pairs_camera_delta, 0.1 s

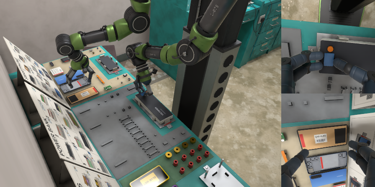R -312 -58 1220, -14 79 60, -81 25 -52, 84, tips 0 -51 146, 12 51 146, -12 51 147. L 14 1 1237, -1 75 66, 56 56 -61, 18, tips 0 18 130, 12 -17 131, -12 -17 131. Base. Camera 1670, 2 -74 -67

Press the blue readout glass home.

R: position x=+0 y=+0 z=+0 grip=-1 thumb thumb_x=+0 thumb_y=+1 thumb_z=+0 index index_x=+0 index_y=+0 index_z=+0 middle middle_x=+0 middle_y=+0 middle_z=+0 | L: position x=-1 y=-2 z=+0 rotation rx=+0.2 ry=-0.1 rz=+0.1 grip=+2 thumb thumb_x=+0 thumb_y=+0 thumb_z=+0 index index_x=+0 index_y=-1 index_z=+0 middle middle_x=+0 middle_y=-1 middle_z=+0 | base forward=+0 left=+0 turn_left=+0.0
